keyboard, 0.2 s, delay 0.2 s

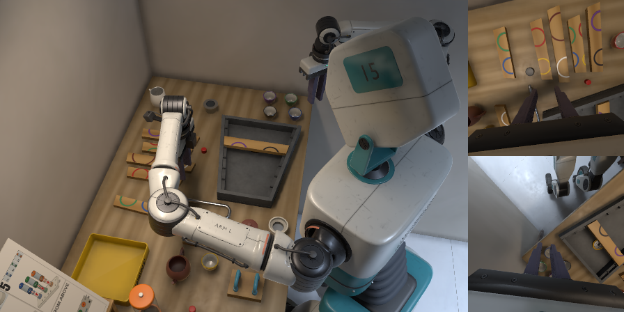R 257 1021 1066, 0 100 0, -88 0 -48, 21. L -155 1073 817, 0 100 1, 25 -1 97, 45. Base. Camera 1159, 0 78 63, 100 1 0

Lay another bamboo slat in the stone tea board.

L> a40 f5 s23 e1
